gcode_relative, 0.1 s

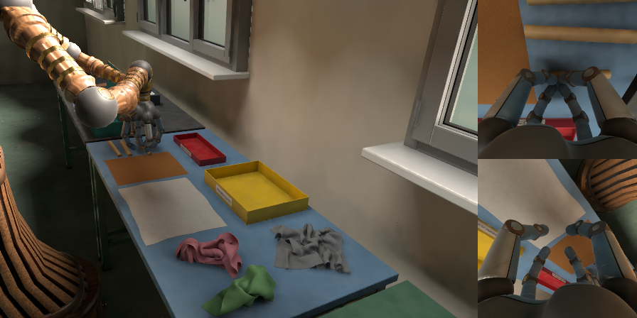R 469 -243 219, 0 0 -100, 0 100 0, 54, tips 0 -37 179, 36 0 179, 0 36 179, -36 0 179. L 611 211 37, 0 0 -100, -70 71 0, 12, tips 0 18 175, 14 0 173, 0 -14 173, -15 0 174. Base. Camera 49 -1652 808, 48 78 -40, 87 -50 6

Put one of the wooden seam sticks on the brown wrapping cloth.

T1 G91 G1 X0.0 Y0.0 Z0.0 A0.0 B0.0 C0.0 S53.7
T2 G91 G1 X0.7 Y-0.7 Z-0.4 A0.0 B0.0 C0.0 S24.3
T2 M100 (thumb) 0.0 -1.2 -1.0
T2 M100 (index) -3.6 -0.2 -1.2
T2 M100 (middle) 0.1 4.3 -1.1
T2 M100 (ring) 3.1 0.0 -1.0
